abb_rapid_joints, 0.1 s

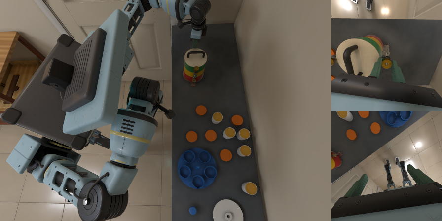R joints 142 4 -81 97 -65 97 -84, 361 57 294, 0 0 -100, 0 -100 0, 110. L joints 48 95 -12 105 97 -98 -158, 385 541 180, 0 0 -100, -14 99 0, 26. Torso joints 399. Base. Camera 523 -122 943, -18 30 -94, 93 37 -6
T_ROB_R: MoveAbsJ [141.5,4.4,-80.9,97.3,-64.5,97.0,-83.6], vmax, fine, tool0;
T_ROB_R: g_MoveTo 110.0;
T_ROB_L: MoveAbsJ [48.2,95.5,-11.9,104.9,97.3,-97.6,-157.9], vmax, fine, tool0;
T_ROB_L: g_MoveTo 26.2;
Set_torso [399.1];
Set_base [0.0,0.0,0.0];

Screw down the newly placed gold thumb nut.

T_ROB_L: MoveAbsJ [47.9,94.9,-11.1,105.0,96.9,-98.1,-157.5], vmax, fine, tool0;
T_ROB_L: g_MoveTo 37.2;
Set_base [0.0,-0.1,0.0];
